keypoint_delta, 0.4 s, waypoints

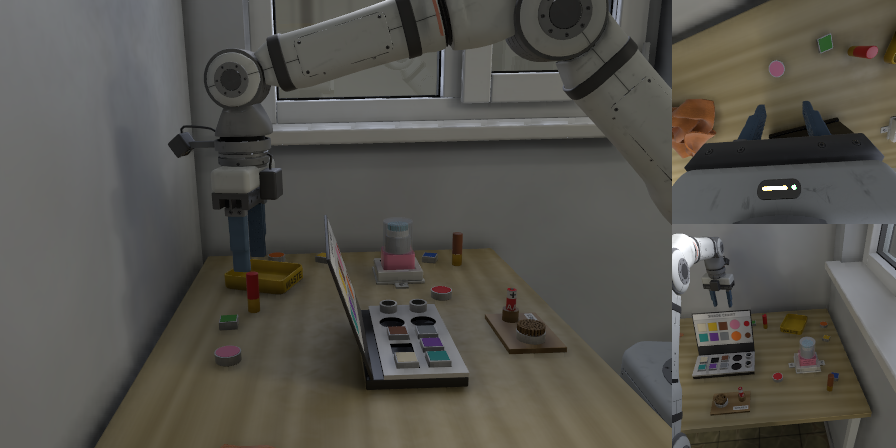R -117 228 720, 0 100 0, 19 0 98, 52. Base. Camera 377, -1 25 97, 100 2 0

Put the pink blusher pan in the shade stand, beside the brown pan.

R463599494493500503502500501 B500500500
